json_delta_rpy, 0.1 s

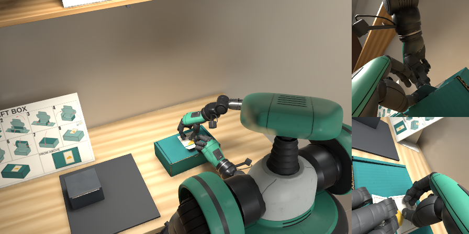R 577 -15 952, 11 14 -98, 61 78 18, 11, tips 15 34 124, 23 59 125, 7 59 125, -10 41 66, -22 39 59. L 505 -29 962, 89 28 -36, -37 -5 -93, 17, tips 14 -31 124, 24 -62 125, 7 -62 125, -10 -40 66, -21 -39 60. Base. Camera -410 470 1912, 72 -32 -61, -43 -90 -4

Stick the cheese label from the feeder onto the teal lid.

{"right": {"grip": 0.12}, "left": {"grip": 0.22}}
